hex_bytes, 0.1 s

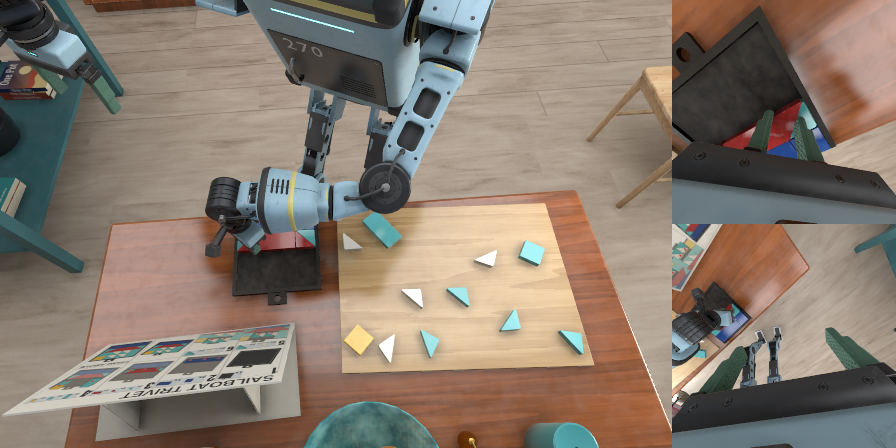R -450 510 516, 0 100 0, -91 0 41, 110. L -230 883 396, 1 100 -1, -75 1 66, 30. Camera 918, -2 89 45, 100 2 0

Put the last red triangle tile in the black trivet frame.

80080080080080080000080080080080080080075B
